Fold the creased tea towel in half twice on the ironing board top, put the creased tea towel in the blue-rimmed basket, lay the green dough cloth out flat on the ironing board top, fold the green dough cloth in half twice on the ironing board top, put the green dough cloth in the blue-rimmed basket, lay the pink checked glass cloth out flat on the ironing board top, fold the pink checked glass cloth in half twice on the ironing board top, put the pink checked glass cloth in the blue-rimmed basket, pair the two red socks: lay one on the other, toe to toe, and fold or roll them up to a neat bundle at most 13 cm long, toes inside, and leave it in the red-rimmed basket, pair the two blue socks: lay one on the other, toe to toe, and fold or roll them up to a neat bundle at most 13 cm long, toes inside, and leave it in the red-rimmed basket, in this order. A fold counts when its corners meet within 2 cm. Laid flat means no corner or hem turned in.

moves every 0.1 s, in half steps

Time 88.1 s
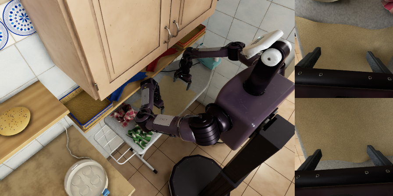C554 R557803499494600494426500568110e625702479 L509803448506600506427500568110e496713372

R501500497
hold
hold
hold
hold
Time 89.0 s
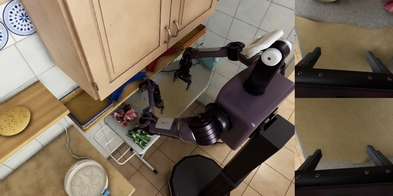C554 R557803499494600494426500568110e624702479 L509803448506600506427500568110e499719371

Le528530497
Le529530499
Le530528501
Le532528502
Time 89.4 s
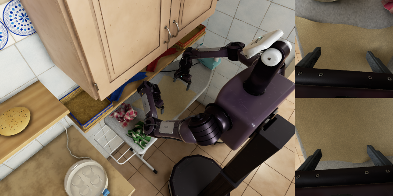C554 R557803499494600494426500568110e624702479 L509803448506600506427500568110e505726369

Le532524502
hold
hold
hold
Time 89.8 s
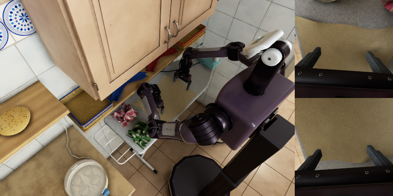C554 R557803499494600494426500568110e624702479 L509803448506600506427500568110e509729369

R496508502 L496508500
R493516508 L493518504
R491520509 L491520505
R489520510 L491520505
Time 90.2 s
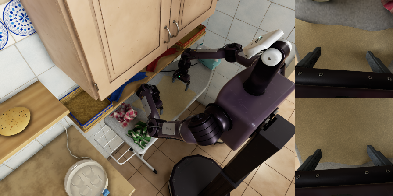C554 R556807501494600493426500568110e620704477 L507807449506600506427500568110e510729370

R491520509 L493520504
R491518509 L493518504
R491518509 L493518504
R493516508 L492518502
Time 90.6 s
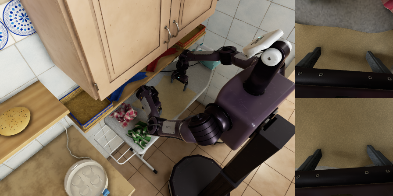C554 R553812504494600494426500568110e613706474 L505812451506600506427500568110e510728371

R497510504 L496510500
L499502498
hold
hold
